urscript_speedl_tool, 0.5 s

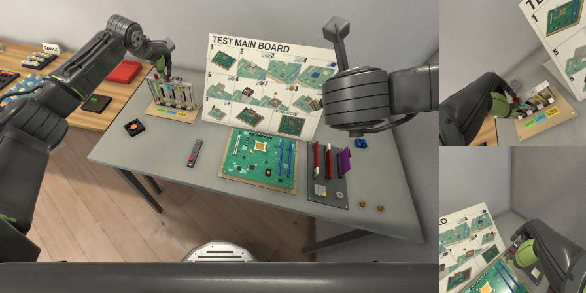R 245 314 325, -9 82 56, 97 -5 23, 19, tips 15 23 125, 15 70 125, 6 44 74, -10 40 66, -21 39 60. L -189 434 591, 0 100 1, -25 1 -97, 2, tips 16 -35 124, 16 -60 125, 7 -44 69, -10 -42 63, -22 -41 56. Base. Head 0 56. Camera 587, 0 83 56, 100 0 0

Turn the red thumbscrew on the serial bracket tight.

speedl(in_tool([0.000, 0.000, 0.000, 0.00, 0.00, 0.00]), a=5) # right
rq_move(205) # right
set_thumb([0.000, 0.000, 0.000]) # right
set_index([0.000, 0.000, 0.000]) # right
set_middle([0.000, 0.000, 0.000]) # right
set_ring([0.000, 0.000, 0.000]) # right
set_little([0.000, 0.000, 0.000]) # right
speedl(in_tool([0.000, 0.000, 0.000, 0.00, 0.00, 0.00]), a=5) # left
rq_move(255) # left
set_thumb([-0.006, -0.010, -0.002]) # left
set_index([0.005, 0.010, -0.004]) # left
set_middle([0.000, 0.000, 0.000]) # left
set_ring([0.000, 0.000, 0.000]) # left
set_little([0.000, 0.000, 0.000]) # left
set_base([0.000, 0.000, 0.000])
set_head([0.00, 0.00])
